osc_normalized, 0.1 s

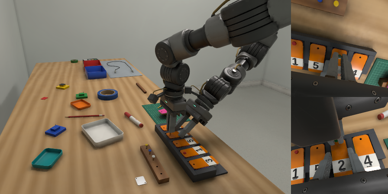R 538 139 43, 59 35 -72, 51 -86 0, 38. L 568 157 62, 0 0 -100, 50 -86 0, 8. Base. Camera 537 840 458, 17 -91 -38, -98 -19 2

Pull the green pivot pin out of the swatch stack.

[0.000, 0.000, 0.000, 0.000, 0.000, 0.000, 0.49, -0.002, 0.000, 0.024, 0.000, 0.000, 0.000, 1.00, 0.000, 0.000, 0.000]
